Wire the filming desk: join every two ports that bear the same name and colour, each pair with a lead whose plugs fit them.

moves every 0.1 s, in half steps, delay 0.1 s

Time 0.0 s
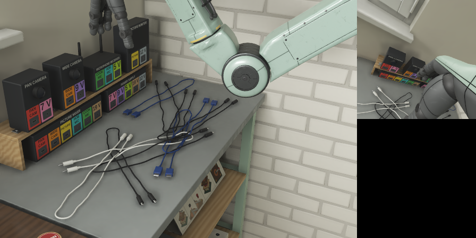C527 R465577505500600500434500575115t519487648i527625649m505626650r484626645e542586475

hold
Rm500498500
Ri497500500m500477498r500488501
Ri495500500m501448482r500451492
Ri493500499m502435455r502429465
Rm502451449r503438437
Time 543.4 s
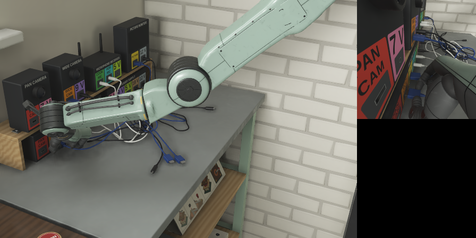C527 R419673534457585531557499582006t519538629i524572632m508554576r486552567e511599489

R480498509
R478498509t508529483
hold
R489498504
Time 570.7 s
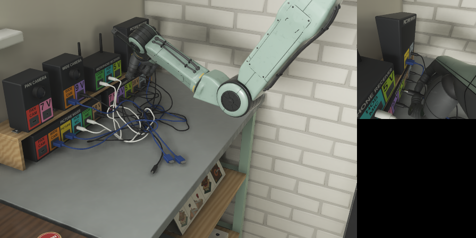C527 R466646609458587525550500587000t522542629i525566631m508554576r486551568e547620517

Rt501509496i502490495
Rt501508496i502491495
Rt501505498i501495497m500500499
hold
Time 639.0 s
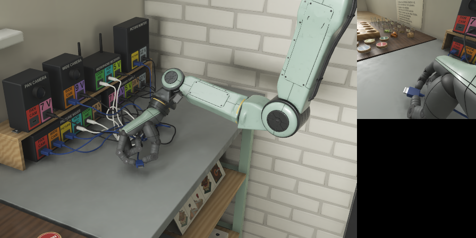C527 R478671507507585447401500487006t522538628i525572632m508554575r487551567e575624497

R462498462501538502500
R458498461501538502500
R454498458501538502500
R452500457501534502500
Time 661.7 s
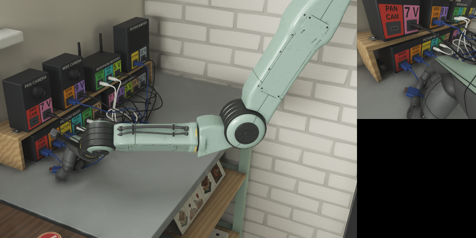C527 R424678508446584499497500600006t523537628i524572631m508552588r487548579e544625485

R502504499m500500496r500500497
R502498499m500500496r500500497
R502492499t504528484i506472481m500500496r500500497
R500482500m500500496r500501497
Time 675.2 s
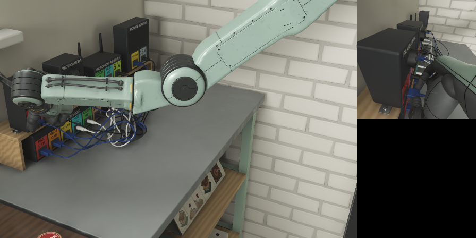C527 R412646519459587528554498584007t520537629i524574633m508554576r486552568e507596482

R509502497498496501500t501496500i500502499
R520504491496492501500t501493501i499508498m500499504r500499503
R522508491496492501500t501494500i499507498m500498508r500499506
R516510492499494503500t501498500i499504499m500498509r500499506
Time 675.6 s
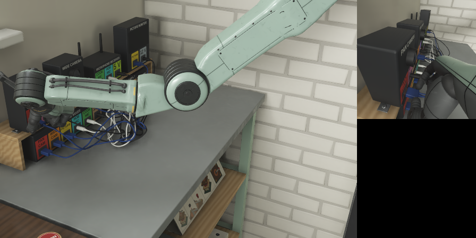C527 R413647518458587526551499586013t521533629i524576632m508554576r486551568e510600482

Rt501502500i500500499m500499508r500499507
R502504499500498500500t501503500i500499500m500500506r500499506
Ri500499500r500498505
Rm500501503
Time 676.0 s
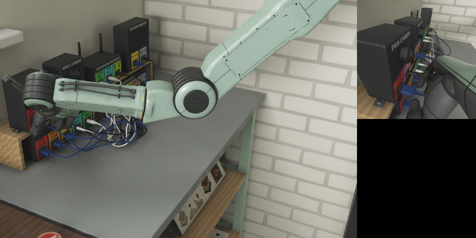C527 R415648517457587524548500588015t522532629i523580630m508552587r486550577e514604482

Ri500499500
Ri500498500
Rt500504500i500495500
hold
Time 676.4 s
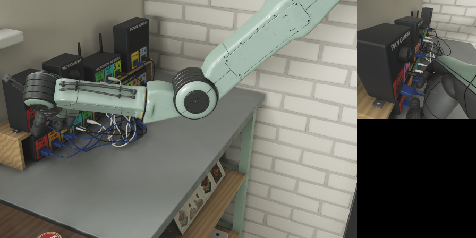C527 R415648517457587524548500588013t522533629i523579630m508553590r486548579e514604482

Rt500504500i500495500
Rt500503500i500495500
Ri500495500
Rt500502500i501495500
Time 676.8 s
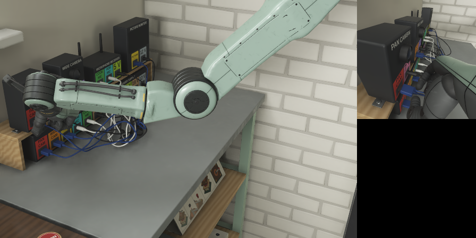C527 R415648517457587524548500588006t522537629i524573631m508553590r486548579e514604482

Rt500502500i501495500
Rt500503500i501495500
Rt500499500i500495500
Rt500500499i500499499
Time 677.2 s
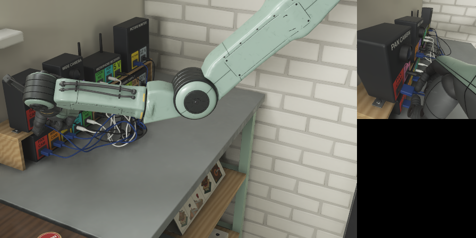C527 R415648517457587524548500588001t522539629i525567631m508553590r486548579e514604482

Rt501512494i502490494m500500498r500500499
Rt503523488i504481487m500499496r500500496
Rt504528483i505476482
Rt503523487i504479486m500500496r500500496
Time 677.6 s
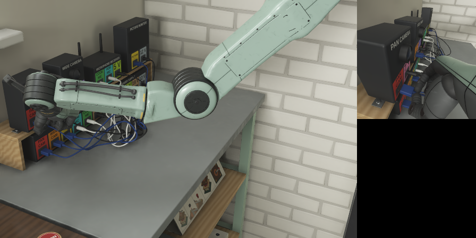C527 R415649517457587524548500588000t523544627i526563629m508553588r486548578e514604482

Rt504525485i505477484m500500496r500500497
Rt504523487i505479486m500500496r500501497
Rt505526484i506476482m500500496r500501497
Rt505526483m500500496r500501497
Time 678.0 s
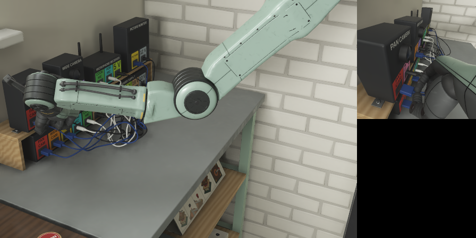C527 R415649517457587524548500588000t522546627i525562629m508552583r486549573e514604482

Ri506475481m500500496r500501497
Rm500500496r500501497
hold
Rt506526483m500501498r500501498
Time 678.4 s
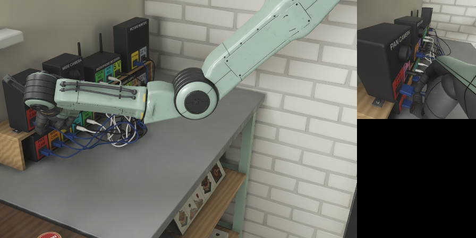C527 R415648516457587524548500588000t521546627i525562630m508552578r486550570e514604482

hold
hold
R497498503496500501500
R497496503
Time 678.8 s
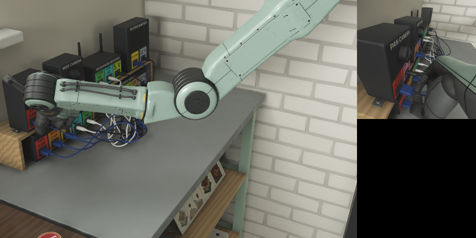C527 R415648516457587524548500588000t521546628i525562630m508553576r486551568e514604482

R496496506496500501500
R494496506
R494496506499502503500
R489498506
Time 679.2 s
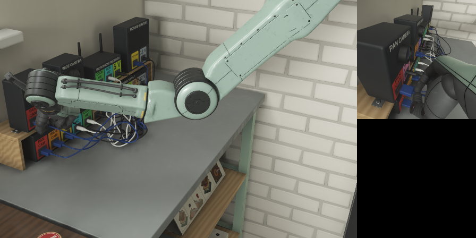C527 R415648517456587521548503588000t521546628i525562630m508553576r486551568e515604483

R485498507498504501500
R482496508
R480496511500504500500
R477496512501504502500
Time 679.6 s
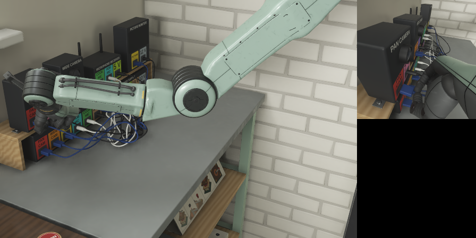C527 R415648516456587522550503587000t521546628i525562630m508553576r486551568e513603483

R475494513501504502500
R478498511
hold
hold
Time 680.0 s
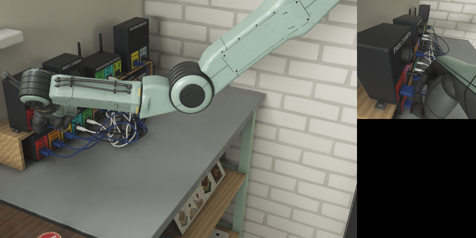C527 R414648517457587523552503585000t521546627i525563630m508553576r486551568e511601483

R487498506498498501500
R495498504498496501500
R499498504500496500500
R501498504
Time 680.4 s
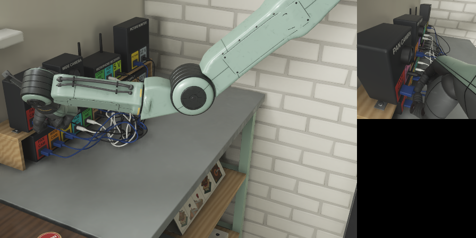C527 R414648517456587522551504586000t521546628i525562630m508553576r486551568e512602483

R501498502500498500500
hold
hold
R499498503m500501500r500501500
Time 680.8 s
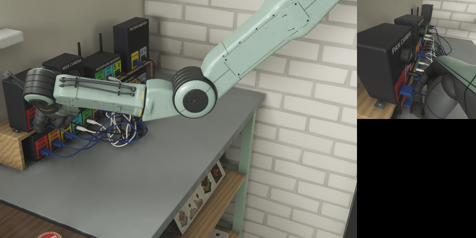C527 R414648517456587521549504587000t521546628i525562630m508553576r486551568e514604483

R497498503t505518489i504484487m500500502r500499502
R495498504t502502498i500502497m500499505r501497507
Rt501489501i498515500m500499511r500498509
R501498502t502486502i498517501m500499507r500500508
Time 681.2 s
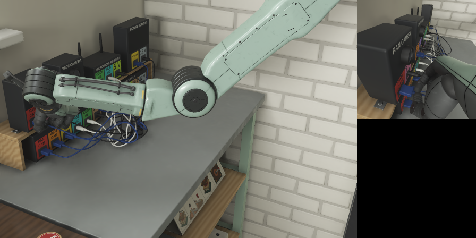C527 R414648517456587521549503587000t521546627i525563630m508553578r486550570e513603483

R509500497t502485503i498516502r500500506
R522498489t501493501i499506501m500500505
R534492482t500499500
R544478479
